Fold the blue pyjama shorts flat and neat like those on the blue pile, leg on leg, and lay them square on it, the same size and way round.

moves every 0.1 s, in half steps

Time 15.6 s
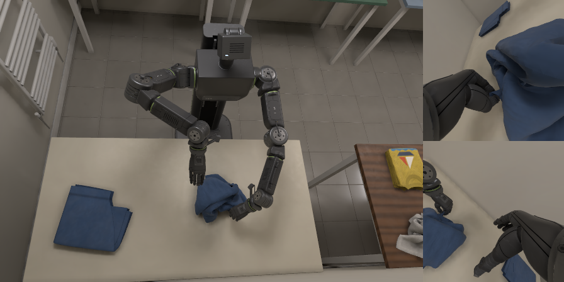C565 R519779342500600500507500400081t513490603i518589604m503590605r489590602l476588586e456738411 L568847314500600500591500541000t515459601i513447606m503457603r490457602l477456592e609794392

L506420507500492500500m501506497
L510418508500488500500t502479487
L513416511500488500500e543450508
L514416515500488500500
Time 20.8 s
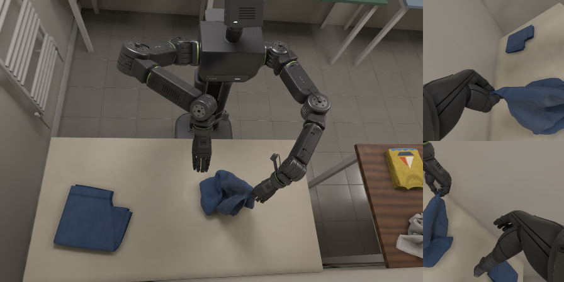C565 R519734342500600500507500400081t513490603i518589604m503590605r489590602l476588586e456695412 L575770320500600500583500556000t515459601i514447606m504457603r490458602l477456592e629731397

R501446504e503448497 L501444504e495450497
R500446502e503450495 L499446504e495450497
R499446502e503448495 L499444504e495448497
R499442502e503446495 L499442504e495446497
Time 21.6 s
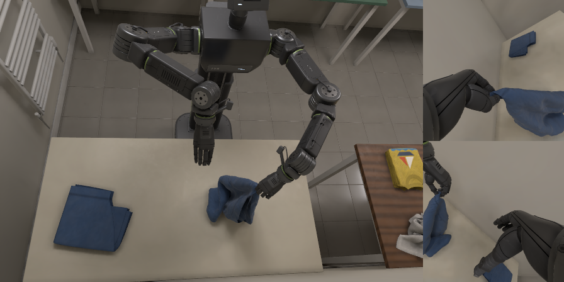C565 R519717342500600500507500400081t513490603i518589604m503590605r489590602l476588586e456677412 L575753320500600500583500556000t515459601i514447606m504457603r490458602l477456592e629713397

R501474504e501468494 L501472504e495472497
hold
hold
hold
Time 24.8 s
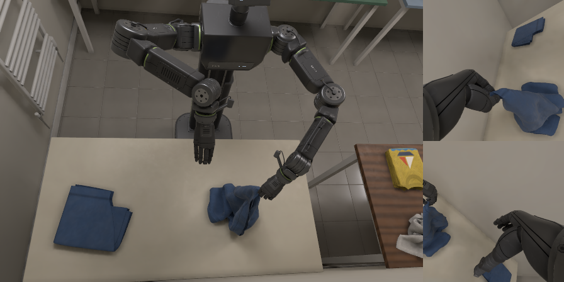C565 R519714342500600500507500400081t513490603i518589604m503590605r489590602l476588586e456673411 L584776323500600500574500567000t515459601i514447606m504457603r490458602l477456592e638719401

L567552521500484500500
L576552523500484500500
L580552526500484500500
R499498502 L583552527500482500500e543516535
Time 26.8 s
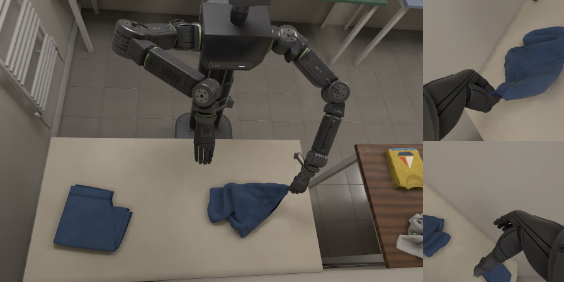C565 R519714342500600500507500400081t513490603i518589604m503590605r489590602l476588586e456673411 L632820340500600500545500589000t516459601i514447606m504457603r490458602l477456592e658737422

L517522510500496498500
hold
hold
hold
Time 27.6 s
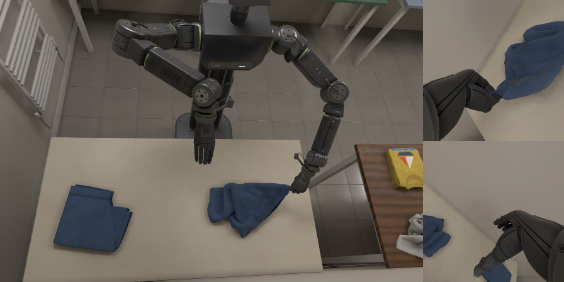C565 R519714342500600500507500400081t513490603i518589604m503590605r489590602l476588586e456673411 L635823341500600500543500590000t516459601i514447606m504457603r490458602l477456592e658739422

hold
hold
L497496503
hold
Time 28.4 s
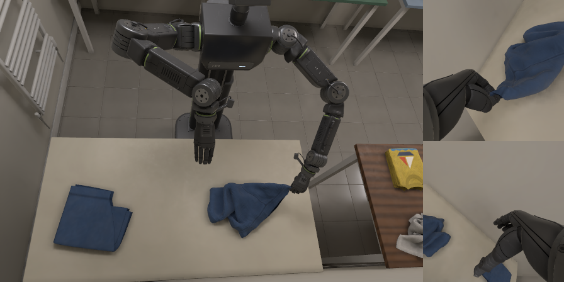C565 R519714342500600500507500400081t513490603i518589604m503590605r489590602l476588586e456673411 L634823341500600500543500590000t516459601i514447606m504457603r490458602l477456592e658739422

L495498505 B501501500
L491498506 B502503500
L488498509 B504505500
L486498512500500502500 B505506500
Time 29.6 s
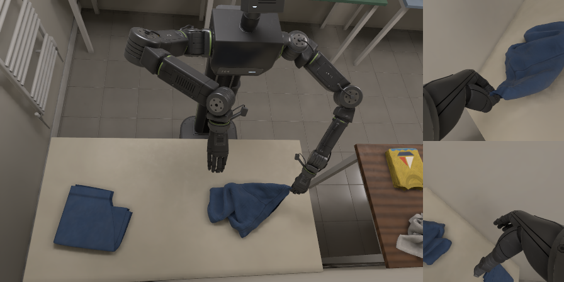C565 R530714335500600500507500400081t513490603i518589604m503590605r489590602l476588586e466673405 L635823340500600500543500590000t516459601i514447606m504457603r490458602l477456592e669734416

L461496526 B510514500
L461498528 B510514500
L461498528 B511513500
L463498527 B510513500
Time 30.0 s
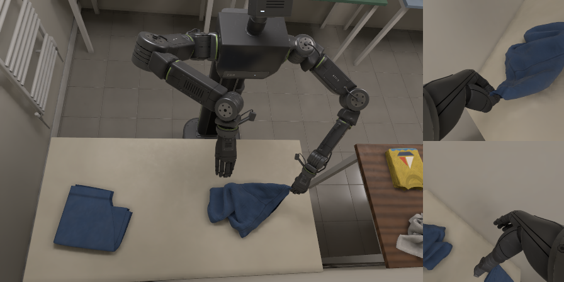C565 R536714331500600500507500400081t513490603i518589604m503590605r489590602l476588586e472673401 L635823340500600500543500590000t516459601i514447606m504457603r490458602l477456592e676735413

L463498525 B510512500
L466498523 B509512500
L466498523 B509511500
L470498520 B508510500
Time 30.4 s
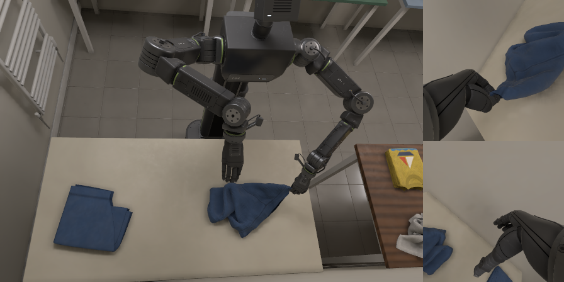C565 R541714328500600500507500400081t513490603i518589604m503590605r489590602l476588586e477673397 L635823340500600500543500590000t516459601i514447606m504457603r490458602l477456592e682738412

L474498521 B507509500
L476498518 B506508500
L480498517 B505507500
L482498512 B504506500
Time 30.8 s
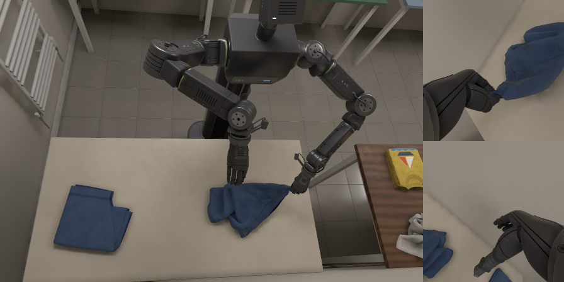C565 R544714326500600500507500400081t513490603i518589604m503590605r489590602l476588586e480673395 L634823340500600500543500590000t516459601i514447606m504457603r490458602l477456592e685739410

L486498510 B503504500
hold
L493498506
hold
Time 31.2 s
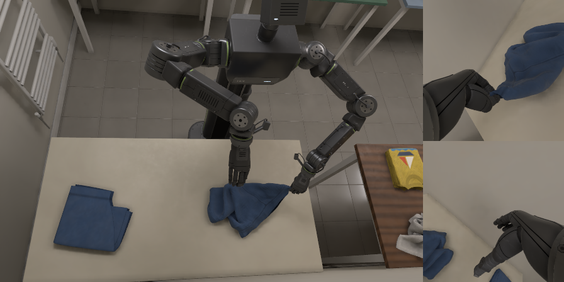C565 R545714325500600500507500400081t513490603i518589604m503590605r489590602l476588586e481673394 L634823340500600500543500590000t516459601i514447606m504457603r490458602l477456592e686740410

hold
hold
hold
hold
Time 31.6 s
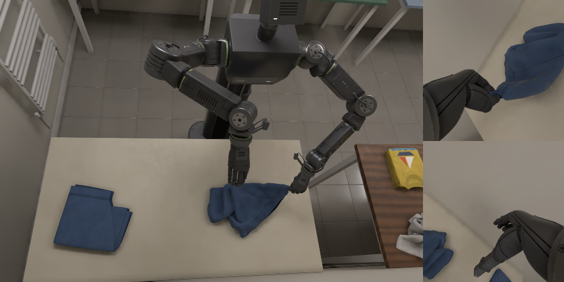C565 R545714325500600500507500400081t513490603i518589604m503590605r489590602l476588586e481673394 L634823340500600500543500590000t516459601i514447606m504457603r490458602l477456592e686740410

hold
hold
hold
R499502504
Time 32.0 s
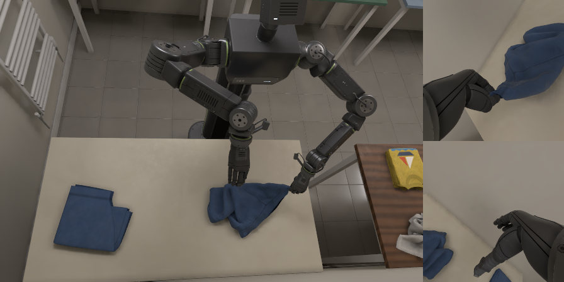C565 R545714325500600500507500400081t513490603i518589604m503590605r489590602l476588586e481673394 L634823340500600500543500590000t516459601i514447606m504457603r490458602l477456592e686740410

R499506502e501508498 Le500504498
R499512502e501514498 Le502506500
R499516502e501520498 L499496502e504508499
R499520502e501524498 Le504510501
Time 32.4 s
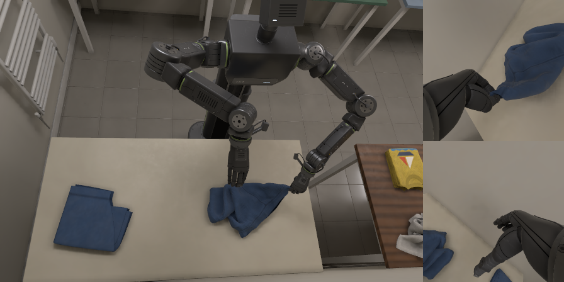C565 R545716325500600500507500400081t513490603i518589604m503590605r489590602l476588586e481674394 L634823340500600500543500590000t516459601i514447606m504457603r490458602l477456592e687741410

R499524504e501528498 Le506512501
R499528504e501532498 Le507514502
R499532504e503536497 Le507516502
R499536502e503538497 Le507518502
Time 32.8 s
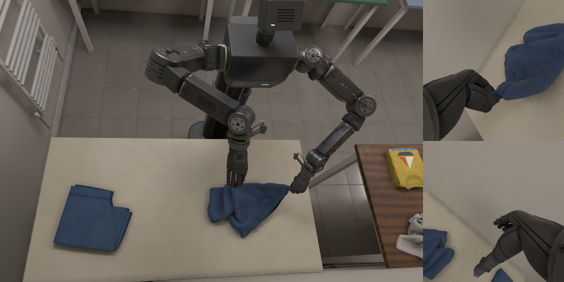C565 R545721325500600500507500400081t513490603i518589604m503590605r489590602l476588586e481679394 L634823341500600500543500590000t516459601i514447606m504457603r490458602l477456592e688743411

R499540502e503542497 Le509520504
R499542502e503546497 Le509522504
R499546502e501550498 Le509524504
R499548502e501552498 Le510526506
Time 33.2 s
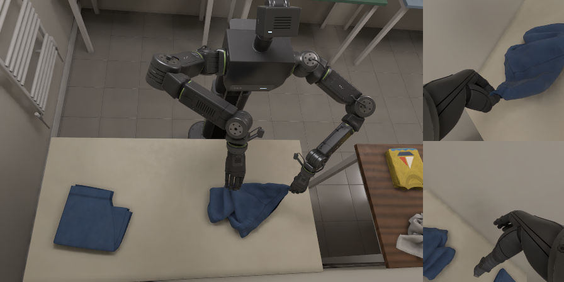C565 R545729325500600500507500400081t513490603i518589604m503590605r489590602l476588586e481686394 L634823340500600500543500590000t516459601i514447606m504457603r490458602l477456592e690746412

R499552502e501554498 Le510528506
R499554502e501556498 Le508530506
R499556504e501556498 Le508532506
R499556504e501556498 Le508532506
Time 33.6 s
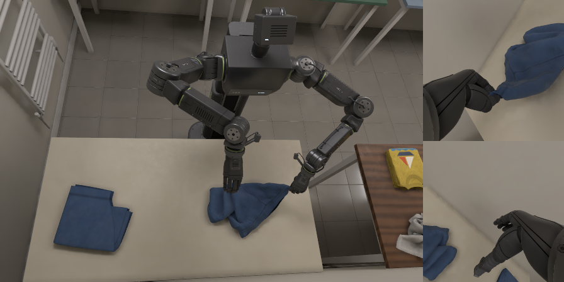C565 R545738325500600500507500400081t513490603i518589604m503590605r489590602l476588586e481695394 L634823340500600500543500590000t516459601i514447606m504458603r490458602l477456592e691751413

R499558502e501556498 Le508532506
R499560502e501558496 Le505532505
R499560502e501558496 Le505532505
R499558502e501558496 Le505534505
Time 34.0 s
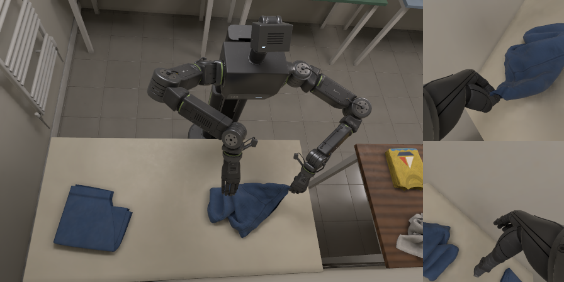C565 R545748325500600500507500400081t513490603i518589604m503590605r489590602l476588586e481704394 L634823340500600500543500590000t516459601i514447606m504458603r490458602l477456592e693757415

R499556502e501556498 Le505534505
R499554502e501556498 Le503536505
R499552502e501554498 Le503534503
R499550504e501554498 Le503534503
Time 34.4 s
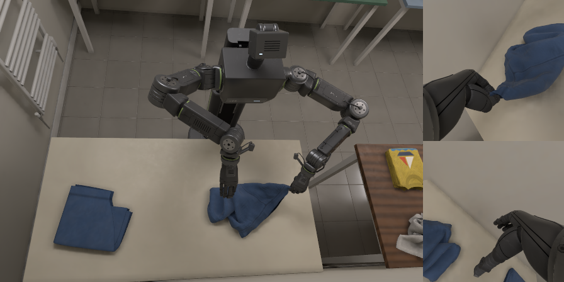C565 R545756325500600500507500400081t513490603i518589604m503590605r489590602l476588586e481713394 L634823341500600500543500590000t516459601i514447606m504458603r490458602l477456592e693762416

R499550502e501554498 Le503534503
R499552502e501554498 Le502536501
R499550502e501552498 Le500536502
R499548502e502550500 Le500534502
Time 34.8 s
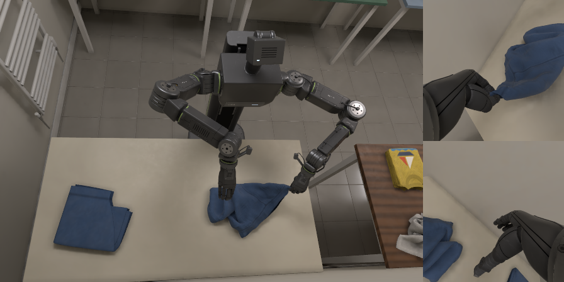C565 R545766325500600500507500400081t513490603i518589604m503590605r489590602l476588586e481722394 L634823340500600500543500590000t516459601i514447606m504458603r490458602l477456592e694768417

R499546502e504550499 Le500534500
R499542502e504552499 Le500536500
R499538502e504550499 Le500536500
R499534504e504544499 Le500532500
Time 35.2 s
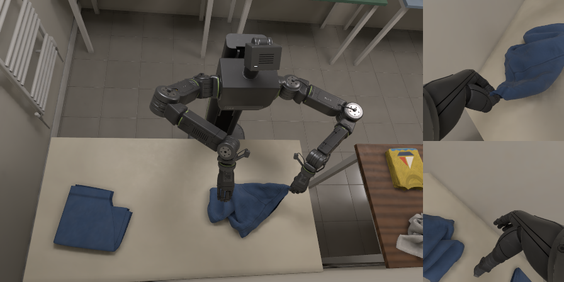C565 R545773325500600500507500400081t513490603i518589604m503590605r489590602l476588586e481730394 L634823340500600500543500590000t516459601i514447606m504458603r490458602l477456592e694774417

R499530504e502536500 L499500502e500526498
R499528502e501530498 Le500520498
R499524502e501524498 Le500516498
R499520502e501520498
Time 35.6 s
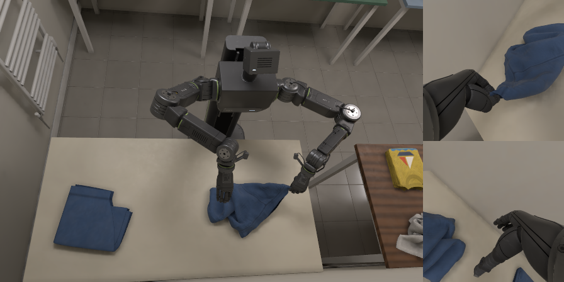C565 R545778325500600500507500400081t513490603i518589604m503590605r489590602l476588586e481736394 L634823341500600500543500590000t516459601i514447606m504458603r490458602l477456592e694777417

R499514502e501516498 L500500502
R499510502
hold
hold
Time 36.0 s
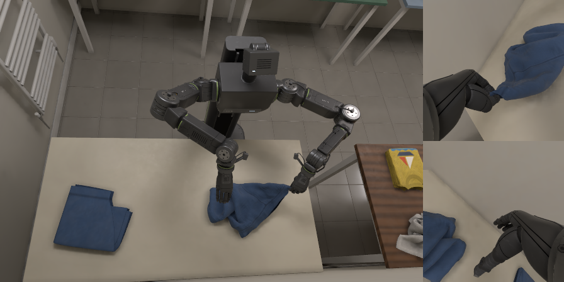C565 R545779325500600500507500400081t513490603i518589604m503590605r489590602l476588586e481738394 L634823341500600500543500590000t516459601i514447606m504458603r490458602l477456592e694779417

hold
hold
hold
R510512491500496500500t500505501i500495501m500495500r500495500l500497502
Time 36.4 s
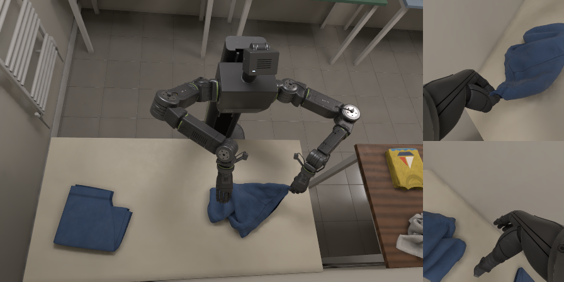C565 R545779325500600500507500400081t513490603i518589604m503590605r489590602l476588586e481738394 L634823341500600500543500590000t516459601i514447606m504458603r490458602l477456592e694779417

R524526480500492500500t500507501i500493501m500492500r500492500l500495503
R535540467500488500500t500511501i500488501m500488500r500488500l500491504
R543552459500486500500t500513500i500488500m500488500r500488500l501491504
R547560456500484500500t500512500i500489500m500488500r500488500l501491503
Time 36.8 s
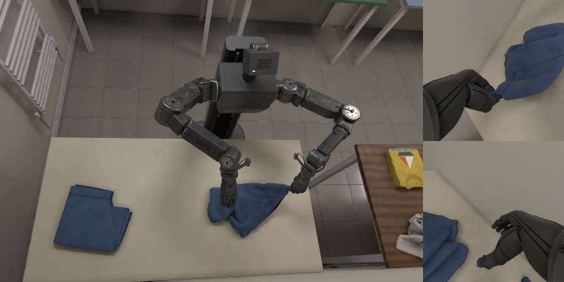C565 R551786319500600501513501401060t513503605i518575606m503576605r490576602l477578590e485740389 L634823340500600500543500590000t516459601i514447606m504458603r490458602l477456592e694779417

R550568453498482499500t500511500i500489500m500488500r500488500l500491502
R554576450498482499500t500504500i500499500m500499500r500494500l500493501
R555584447498480499500t501515499i500493500m500497500r500495500l500493500
R557590447498478499500t500504500i500497500m500496500r500497500l500497500
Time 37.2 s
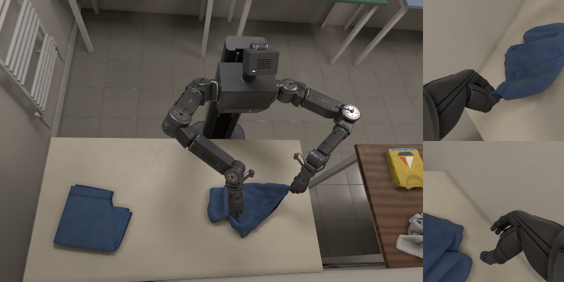C565 R560799311500600501524501403042t513514604i518568606m503570605r490567602l477569592e493746381 L634823341500600500543500590000t516459601i514447606m504457603r490458602l477456592e694779417

R557594447498478499500t500503500i500496500m500495500r500497500l500497500
R556598449498476500500t499499500m500498500r500498500e561564454
R552600452498478500500t500512498i500493499m500498499e560568459
R549600455500478500500t500499500i500498500m500498500l500499500e561572463
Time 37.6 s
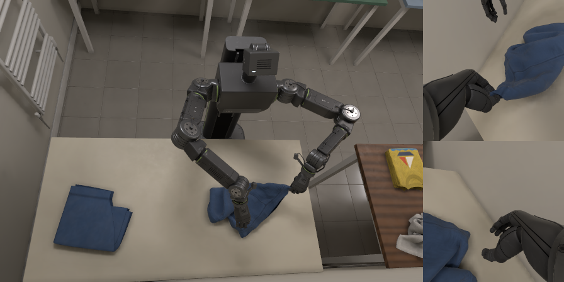C565 R569815302499600501536501407032t513520604i518563605m503566605r490565602l477567592e502756373 L634823341500600500543500590000t516459601i514447606m504458603r490458602l477456592e694779418

R545600458498478499500t500498500
R540598461498480499500
R535594467498482499500
R530588472498484499500
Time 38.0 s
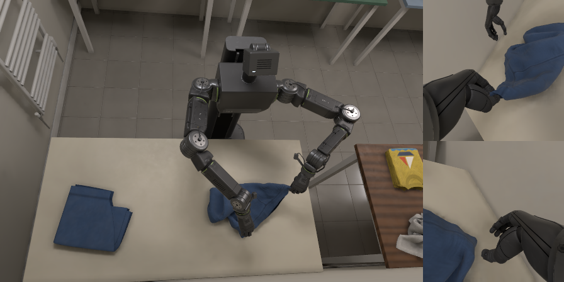C565 R576831296500600501547501412036t512515604i518563606m503564605r490565602l477566592e511769368 L634823340500600500543500590000t516459601i514447606m504458603r490458602l477456592e694779418

R527582475498486499500
R522574480498488499500
R517562486500490500500
R508542492
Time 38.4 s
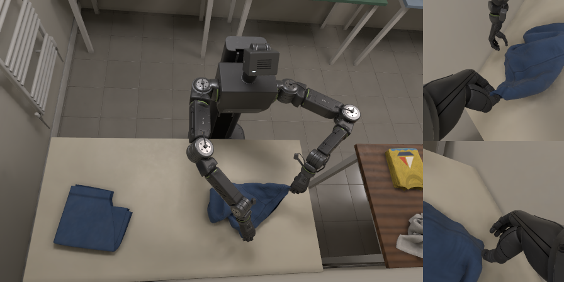C565 R580843292500600501553501415036t512515604i518564606m503564605r490565602l477566592e519780367 L634823341500600500543500590000t516459601i514447606m504458603r490458602l477456592e694779418

R503520497
hold
hold
hold
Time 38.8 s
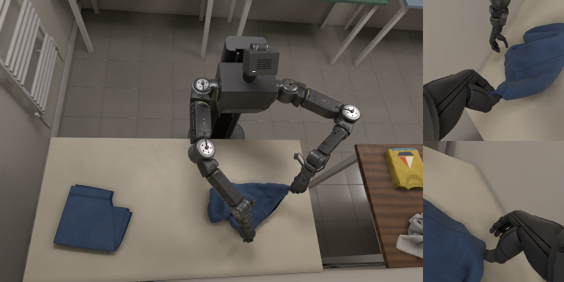C565 R580844291500600501553501415036t512515604i518564606m503564605r490565602l477566592e520782367 L634823341500600500543500590000t516459601i514447606m504458603r490458602l477456592e694779418

hold
hold
R497496505
hold
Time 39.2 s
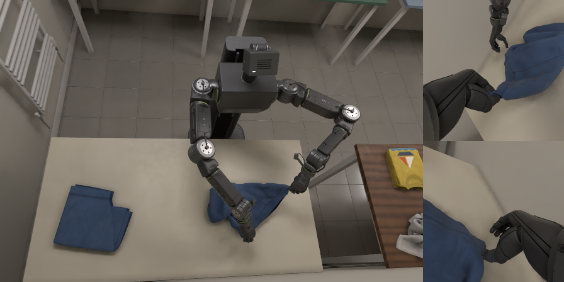C565 R580844292500600500553501415036t512515604i518564606m503564605r490565602l477566592e520782367 L634823341500600500543500590000t516459601i514447606m504458603r490458602l477456592e694779418

hold
hold
hold
R500508502
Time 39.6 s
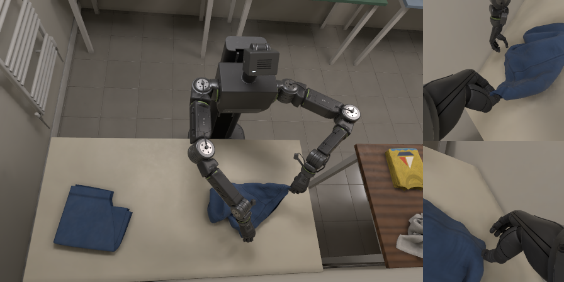C565 R580844292500600500553501415036t512515604i518564606m503564605r490565602l477566592e520782367 L634823341500600500543500590000t516459601i514447606m504458603r490458602l477456592e694779418

R504520499
R508534498
R507542496
R503546497
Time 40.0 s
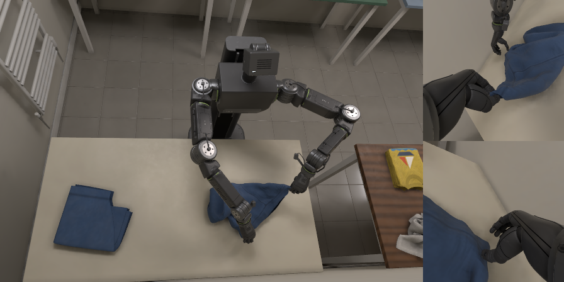C565 R582850291500600501553501415036t512515604i518564606m503564605r490565602l477566592e523785367 L634823341500600500543500590000t516459601i514447606m504458603r490458602l477456592e694779418

R500548500
R499544502
R499536504
R499524504
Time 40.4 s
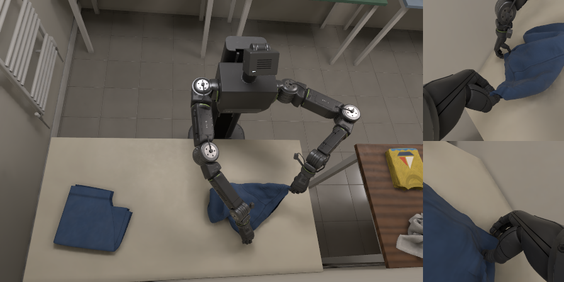C565 R582857291500600501553501415036t512515604i518564606m503564605r490565602l477566592e526791367 L634823341500600500543500590000t516459601i514447606m504458603r490458602l477456592e694779418

hold
hold
hold
hold
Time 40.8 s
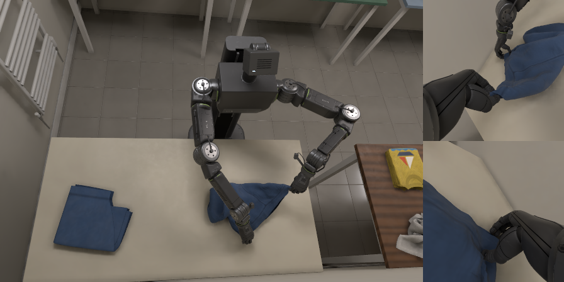C565 R582857291500600501553501415037t512515604i518564606m503564605r490565602l477566592e526792367 L634823341500600500543500590000t516459601i514447606m504458603r490458602l477456592e694779418

hold
Rt500500501
hold
hold
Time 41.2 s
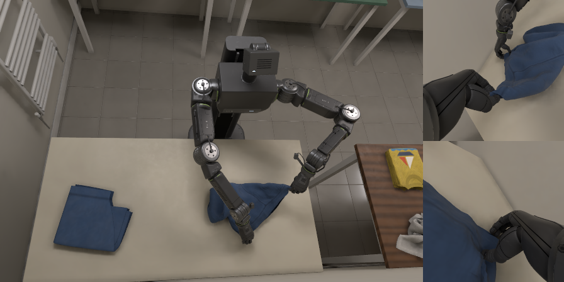C565 R582857291500600501553501415036t512515605i518564606m503564605r490565602l477566592e527792367 L634823341500600500543500590000t516459601i514447606m504458603r490458602l477456592e694779417

hold
hold
Rt501499500
hold
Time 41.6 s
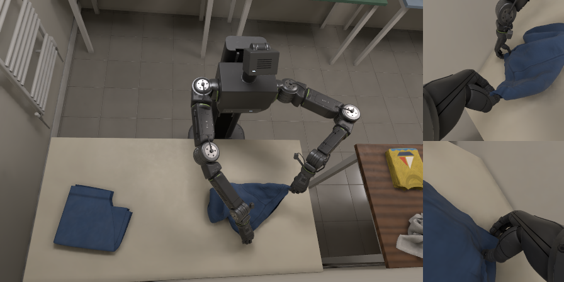C565 R582857291500600501553501415036t512515605i518564606m503564605r490565602l477566592e527792367 L634823341500600500543500590000t516459601i514447606m504458603r490458602l477456592e694779417

hold
hold
Rt500501500i500498500m500499500r500499500l500499500
Rt500508499i500495499m500498499r500493500l500494500
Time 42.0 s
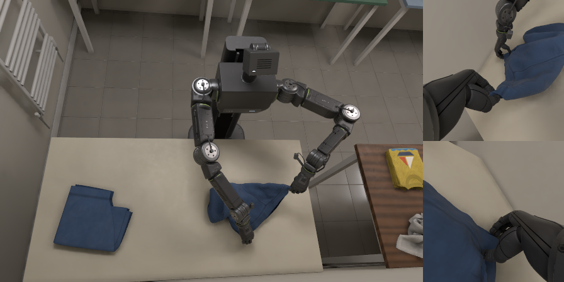C565 R582857291500600501553501415036t513515605i518563606m503564605r490564602l477566592e527792367 L634823341500600500543500590000t516459601i514447606m504458603r490458602l477456592e694779417

Rt501520496i500489498m500494499l500493500
Rt503531490i500484496m500491498r500494500l500494500
Rt503528490i499486496m500491498r500496500l500496500
Rt502520492i499489497m500492498r500494500l500495500
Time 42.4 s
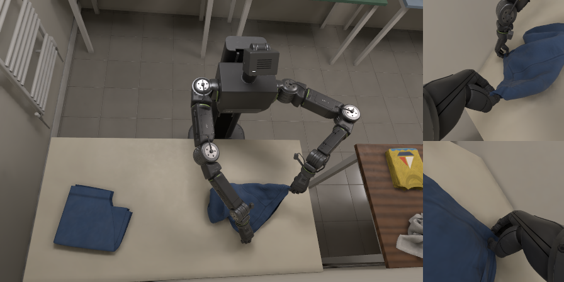C565 R582858290500600501553501415002t514538599i517550603m503555603r490557602l477559592e526792367 L634823340500600500543500590000t516459601i514447606m504458603r490458602l477456592e694779417

Rt501505499i500494499m500495500r500494500l500494500
Rt500499501i500496500m500498500r500494500l500495500
Rt500496502i500497500m500499501r500495500l500495500
Rt499495503i500498500
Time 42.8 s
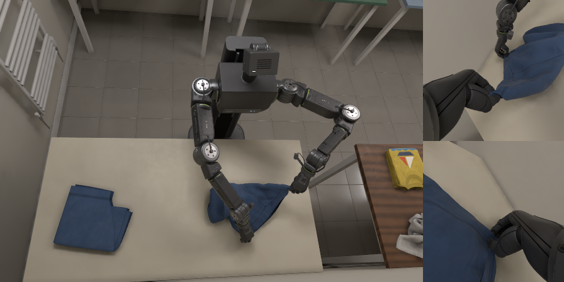C565 R582858291500600500553500415002t514536600i517550604m503552604r489551603l476552592e526792367 L634823341500600500543500590000t516459601i514447606m504457603r490458602l477456592e694779418

Rt499495503i500499500m500500501
Rt499490504i500503501m500501501r500502499l500502500
Rt499494502i500502501r500499499l501500500
Rt500504499i500497499m500498500r500498500l500498500
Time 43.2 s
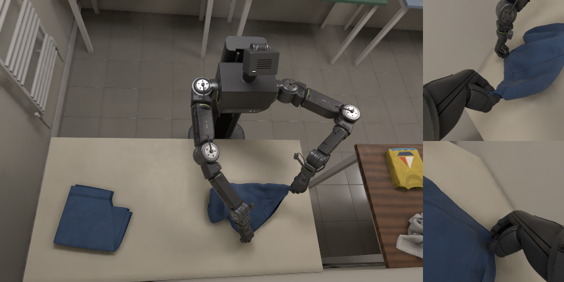C565 R582858291500600500553500415008t513532603i517552605m503553605r489551602l477552592e526792367 L634823341500600500543500590000t516459601i514447606m504457603r490458602l477456592e694779418

Rt501513495i500491497m500496499
Rr500497500
Rt503519491i499489496m500494498
Rt503522487i499486494m500494497l500499500
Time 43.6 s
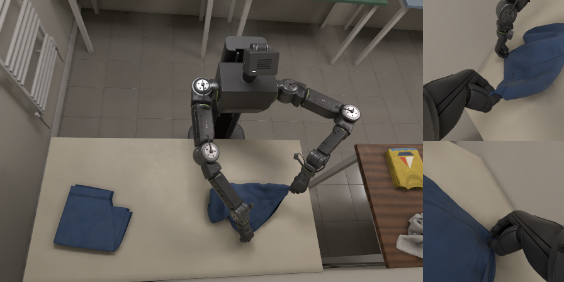C565 R582858291500600501553501415000t513537601i517548604m503549604r489548602l476549592e526792367 L634823341500600500543500590000t516459601i514447606m504458603r490458602l477456592e694779418

Rt503522487m500494497r500498500
Rt504522487i500485494m501494497l500498500
hold
hold
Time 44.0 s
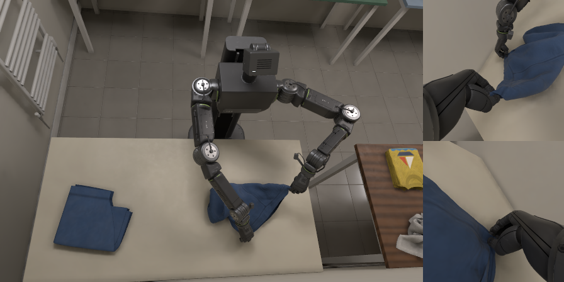C565 R582858291500600500553501415000t514539601i519548604m504548603r489546602l476547592e526792367 L634823341500600500543500590000t516459601i514447606m504457603r490458602l477456592e694779418

Rt503521488i498484494m500494498r500499500
Rl501499500
Rt503522488i498484493r500498500
Rt503523487i498483493m500493498l500499500
